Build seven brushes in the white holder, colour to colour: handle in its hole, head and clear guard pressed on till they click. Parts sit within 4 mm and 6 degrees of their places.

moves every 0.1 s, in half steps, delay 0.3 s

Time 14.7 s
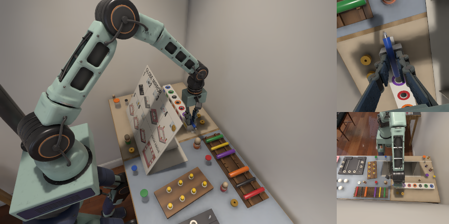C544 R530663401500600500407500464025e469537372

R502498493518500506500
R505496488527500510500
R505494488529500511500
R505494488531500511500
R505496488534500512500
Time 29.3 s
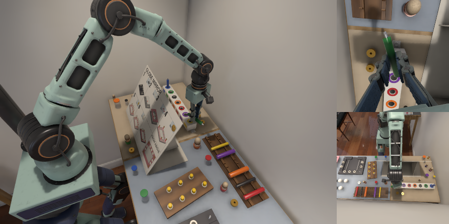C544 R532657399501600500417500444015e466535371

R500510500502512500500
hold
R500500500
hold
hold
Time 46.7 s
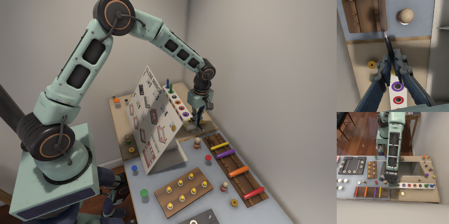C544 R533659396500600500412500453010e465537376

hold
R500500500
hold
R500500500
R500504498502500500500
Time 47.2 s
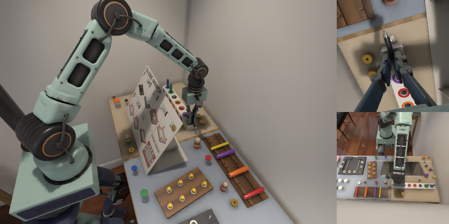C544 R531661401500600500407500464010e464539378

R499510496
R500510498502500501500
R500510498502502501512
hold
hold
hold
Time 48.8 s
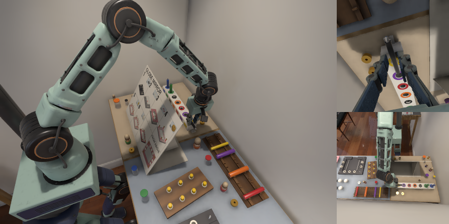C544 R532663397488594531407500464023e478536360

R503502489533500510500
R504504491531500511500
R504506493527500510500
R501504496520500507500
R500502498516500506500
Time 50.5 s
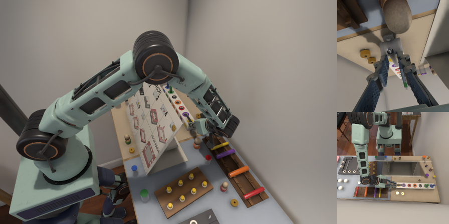C544 R533664394475571566407500464012e494547339

hold
hold
R499492502501498498500
R498484507505492495500
R496478515513482487500
R492476527522472478500
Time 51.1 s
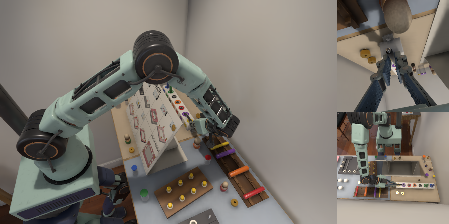C544 R533663394475571566407501464011e494547339

R487478538531460468500
R482482545538454460500
R483486547539452456500
R483486547540452451500
R481486550539452449500
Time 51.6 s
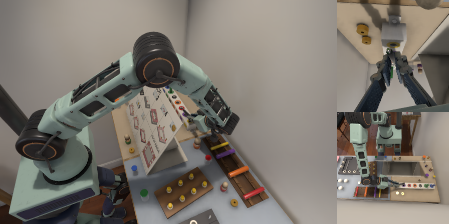C544 R529657403469559574430538440011e496548335

R481486548539454447500
R483486549538456446500e509518502
R483486549536458444500e507516504
R481486550533458441500
R483486547533458439500
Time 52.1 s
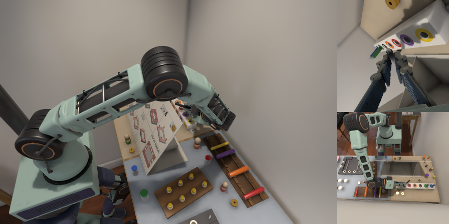C544 R524653417461548578488582444011e500555332

R483486547530456437500
R483488549528456436500
R483488549524458437500
R483488547522458437500
R482488545520456438500
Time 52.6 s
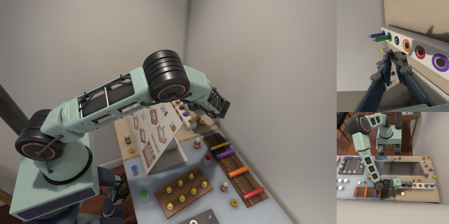C544 R520650429457548576550583476011e500557335

R484488545518456438500
R484488545516454439500
R486490543514454439500
R488498534511456444500
R490506525509460451500
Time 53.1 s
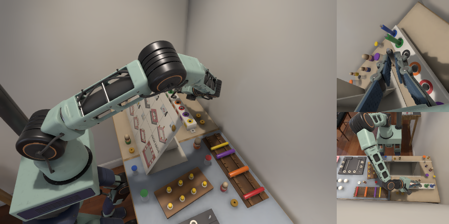C544 R514646443458561567590535525011e497553341

R495510514506472464500
R499508506505482478500
R500506500502492489500
hold
R500500500500500500500
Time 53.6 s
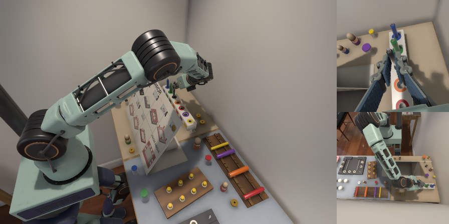C544 R513648448463570561586501551011e495551346

hold
R500500500
R499504502500500502500
R499508504499500504500
R501512504
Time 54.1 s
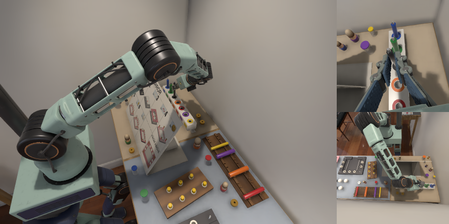C544 R513648448463571560585500552011e495551346

R502512501
R500510500
R500510500
R500512500
R500512500
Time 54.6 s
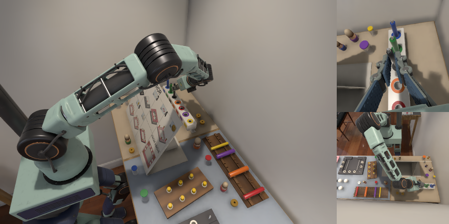C544 R513651448462570560585502552011e496553347

R500512500
R500510500
R500512500
R498512500
R498512500
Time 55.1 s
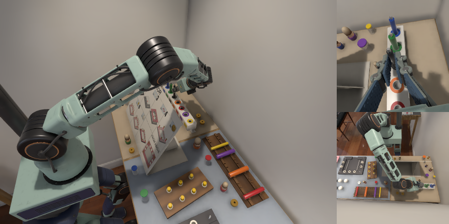C544 R513654448462570560585502552011e497555348

R500510500e499502506
R500510500
R500510500
R500512500
R500512500
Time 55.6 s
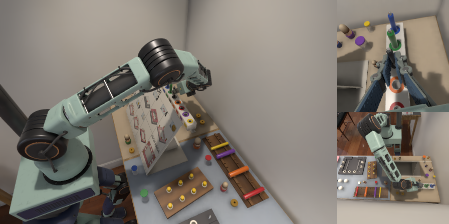C544 R513657448462570560585502552011e497557349

R500508500
hold
hold
R500500500500500500512
hold
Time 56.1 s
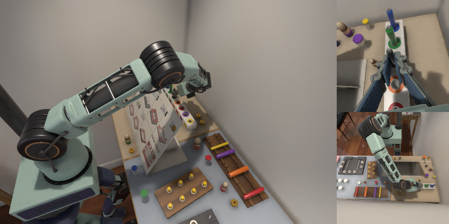C544 R513659448462570560585502552011e498558349

hold
hold
R500498500
R503492495
R505484488
R515474476501504504500
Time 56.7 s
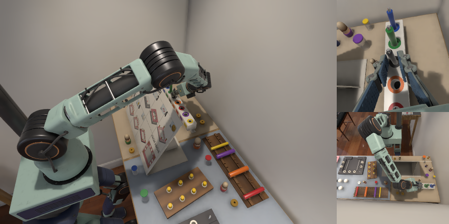C544 R513659448462570560585502552023e498558349

R522466462502508508500
R533468441503516514500
R540478427503524520509
R543490415502528526500
R546498411501532531500
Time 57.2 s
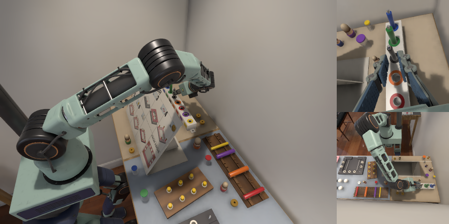C544 R517653442462568563588504548023e498554341

R547502406500534533500
R547502406495532532500
R548502408491530531500
R548502408489530529500e498498474
R548502408484528528500e496494483
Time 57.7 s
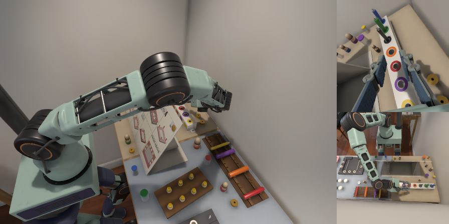C544 R530651418466559573594529520032e500555322

R546502409479526526500
R547502406475526523500
R547504406472526519500
R548504408467526516500
R548504408464528513500
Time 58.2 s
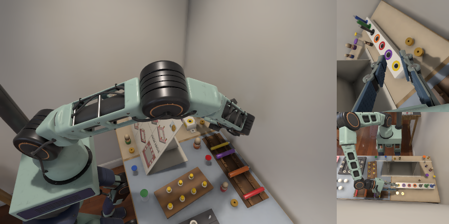C544 R543651392471562573584553489032e499553317

R548502408461528509500
R547502406456528506500
R548504408453530503500
R547504406452530499500
R547504406452532495500
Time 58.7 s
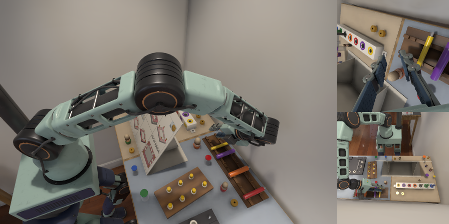C544 R557652366479580556569553450032e497549320

R545506413451532493500
R538514429455530492500
R528522446459528493500
R517524467469520493500
R509520486480512494500
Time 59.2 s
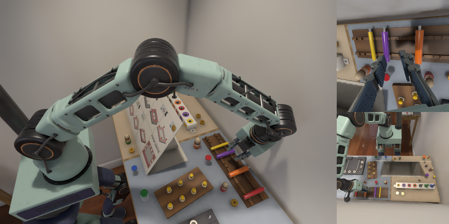C544 R570653341494598520548520415032e495547330

R503512495
hold
hold
R498502500
hold
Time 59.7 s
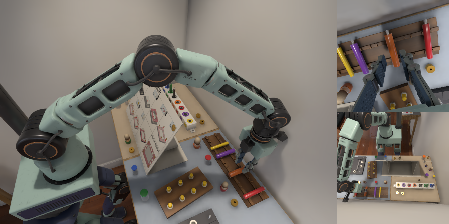C544 R573658335499600501536501407032e495548337

R498508500498500499500
R498516500
R498532500
R498542500
R498542500
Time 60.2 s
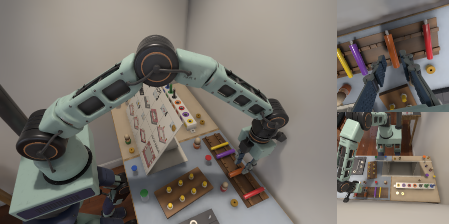C544 R573660335500600500537500407032e495548337

R500534500
R500522500
R500512500
hold
hold
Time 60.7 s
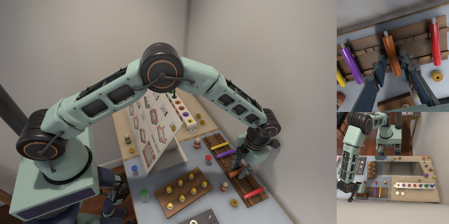C544 R573669335500600500537500407032e498553338

R500500500500500500478
hold
hold
hold
hold
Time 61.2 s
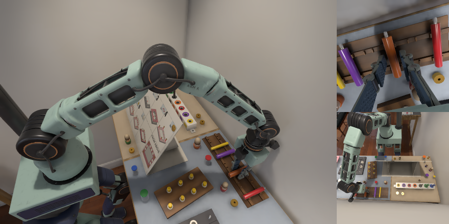C544 R573670335500600500537500407024e498553338

hold
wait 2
R500488500
R499476502500502500500
R494462510500506500500
R488454519500514500500
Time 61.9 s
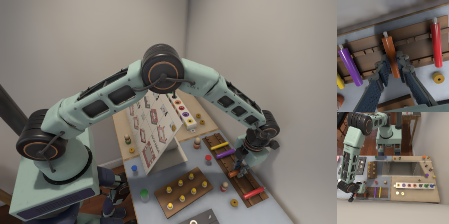C544 R573669335500600500537500407017e498553338

R476454539500526500500
R465462560500538500500
R454470575498548500500e459466559
R448478584500554502500e456470564
R447482589500558502500
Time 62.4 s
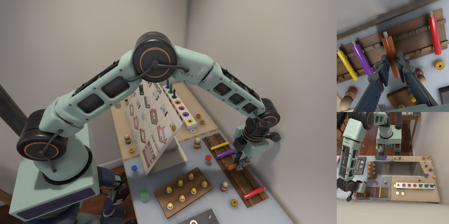C544 R569659341501600500522500402017e491544343

R449484586500558502500
R447490587500558500500
R445498587500558500500
R445508587500558502500
R447516587500560502500
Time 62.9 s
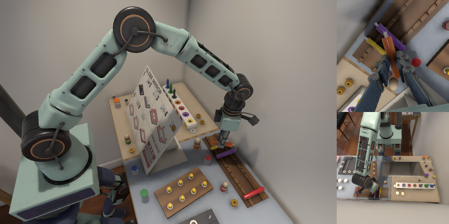C544 R554654364500600500469500405017e478537359

R447518587500560500500
R447520587502558500500
R453520577502552500500
R463520560500546500500
R473518543500534500500
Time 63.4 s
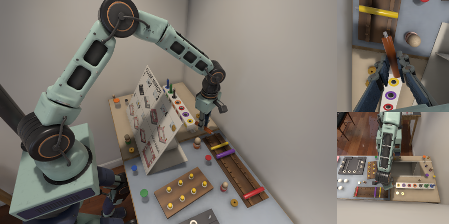C544 R539657388500600499423500436017e467537374

R485514524500522500500
R494508510
hold
hold
hold
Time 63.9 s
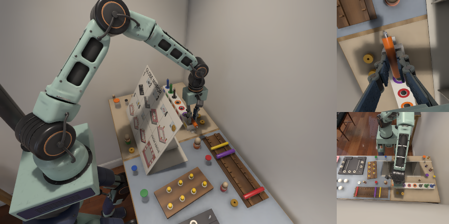C544 R531661401500600499407500464017e462540381

R500504500
R498508500
R498508499
R498506499500502500513
R498504500
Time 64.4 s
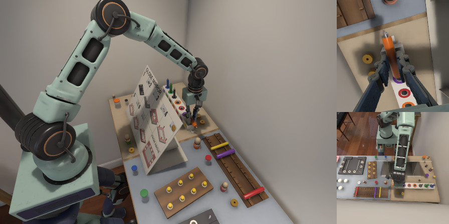C544 R531662401500600499407500464017e462540382

hold
R500500500
R502500500502498500500
R501498498509498502500
R502496493518500506500
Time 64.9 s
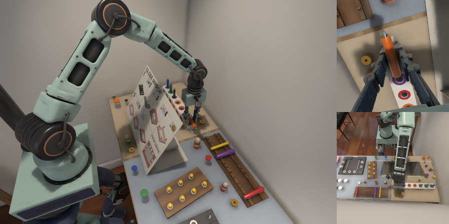C544 R530663401500600499406500465030e462541382

R505496488525500510500
R505494486530500513500
R505494486534500512500
R505496486534500512500
R505498486534500512500
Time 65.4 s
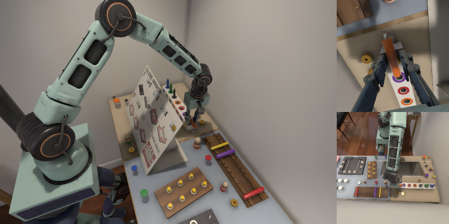C544 R531663399493598517407500464030e470538371

R505500486534500512500e545514446
R505500486534500512500
R505502488533500510500
R506504490531500511500
R502502493528500512500
